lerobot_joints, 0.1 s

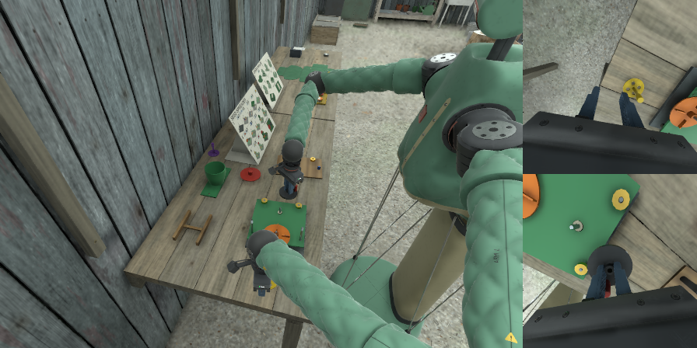R joints 69 30 -96 117 66 -84 41, 567 20 103, 0 0 -100, 76 -65 0, 16. L joints 68 80 -93 119 74 -70 53, 571 479 121, 0 -1 -100, 19 -98 1, 36. Torso joints 810. Base. Camera 484 890 944, 17 -73 -66, -97 -24 2
{"right_j1.pos": 69.2, "right_j2.pos": 29.6, "right_j3.pos": -96.4, "right_j4.pos": 117.5, "right_j5.pos": 65.8, "right_j6.pos": -84.0, "right_j7.pos": 40.8, "right_grip.pos": 14, "left_j1.pos": 67.8, "left_j2.pos": 79.7, "left_j3.pos": -92.6, "left_j4.pos": 119.4, "left_j5.pos": 73.7, "left_j6.pos": -70.4, "left_j7.pos": 53.4, "left_grip.pos": 33, "t1.pos": 810.5, "forward.pos": 0.0, "left.pos": 0.0, "turn_left.pos": 0.0}

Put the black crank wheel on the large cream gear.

{"right_j1.pos": 71.4, "right_j2.pos": 27.3, "right_j3.pos": -97.6, "right_j4.pos": 116.4, "right_j5.pos": 67.5, "right_j6.pos": -83.5, "right_j7.pos": 26.9, "right_grip.pos": 0, "left_j1.pos": 67.8, "left_j2.pos": 79.7, "left_j3.pos": -92.6, "left_j4.pos": 119.4, "left_j5.pos": 73.7, "left_j6.pos": -70.3, "left_j7.pos": 53.4, "left_grip.pos": 33, "t1.pos": 810.6, "forward.pos": 0.0, "left.pos": 0.0, "turn_left.pos": 0.0}
